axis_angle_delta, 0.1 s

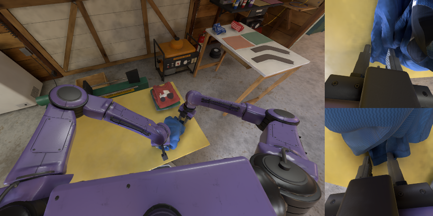R 413 -187 17, -16 18 -97, 77 64 -1, 33. L 275 -23 16, 0 -1 -100, -7 -100 1, 34. Base. Head -8 58. Camera 118 -10 682, 53 -7 -85, -14 -99 0

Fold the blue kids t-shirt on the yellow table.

right position: 0.1 0.0 0.0
left position: 0.0 0.1 -0.2; rotation: 0.93 0.34 -0.10 0.3
base: 0.0 0.0 0.0
